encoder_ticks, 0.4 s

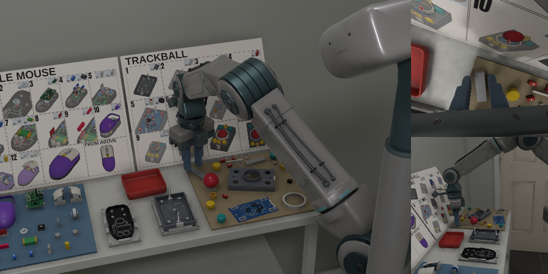R joints -15 49 -26 78 23 59 -19, 672 -4 852, 0 1 -100, 7 -100 -1, 25. Torso joints 452. Camera -543 784 1857, 70 -47 -54, -57 -82 -2
1881,2602,1756,2930,2307,2719,1827,25,452

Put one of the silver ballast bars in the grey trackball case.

1884,2610,1761,2935,2309,2706,1824,25,452
